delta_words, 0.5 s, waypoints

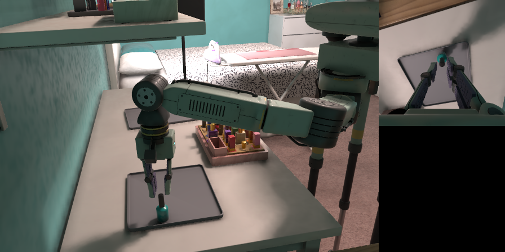R -90 440 649, 0 100 0, -100 0 7, 23. Base. Camera 1344, -2 39 92, 100 4 0

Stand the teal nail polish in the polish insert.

R down 31 away 2 tipaway 0 B500500500
